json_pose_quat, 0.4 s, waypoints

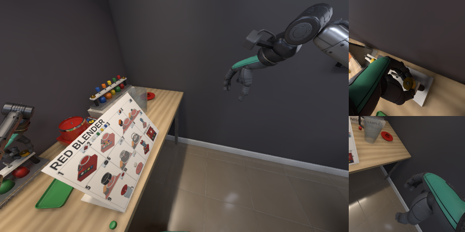R 497 -218 366, -1 1 -100, 97 26 -1, 63, tips 15 7 125, 24 85 125, 6 85 125, -10 40 66, -22 39 59. L 413 678 107, 1 -1 -100, 66 -75 1, 26, tips 15 -26 124, 24 -67 125, 6 -66 124, -10 -40 65, -21 -39 59. Base. Head 0 36. Camera 112 0 567, 78 0 -63, 0 -100 0
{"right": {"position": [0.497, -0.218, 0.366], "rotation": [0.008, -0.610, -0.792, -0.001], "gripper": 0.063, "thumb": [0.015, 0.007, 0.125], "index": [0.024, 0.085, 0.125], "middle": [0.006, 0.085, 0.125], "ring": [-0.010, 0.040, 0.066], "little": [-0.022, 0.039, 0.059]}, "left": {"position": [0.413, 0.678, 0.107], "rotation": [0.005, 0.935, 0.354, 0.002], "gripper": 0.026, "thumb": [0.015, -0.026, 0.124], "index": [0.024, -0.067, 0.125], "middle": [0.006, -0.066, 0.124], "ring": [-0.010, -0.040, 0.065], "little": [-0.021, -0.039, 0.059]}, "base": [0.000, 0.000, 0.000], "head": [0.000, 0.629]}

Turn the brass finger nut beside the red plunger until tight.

{"right": {"position": [0.497, -0.218, 0.367], "little": [-0.021, 0.039, 0.059]}, "left": {"position": [0.412, 0.680, 0.107], "rotation": [0.002, 0.978, 0.209, 0.004], "gripper": 0.008, "thumb": [0.015, -0.039, 0.121], "index": [0.022, -0.061, 0.124], "middle": [0.006, -0.061, 0.123], "ring": [-0.010, -0.040, 0.060], "little": [-0.021, -0.039, 0.055]}, "head": [-0.003, 0.626]}
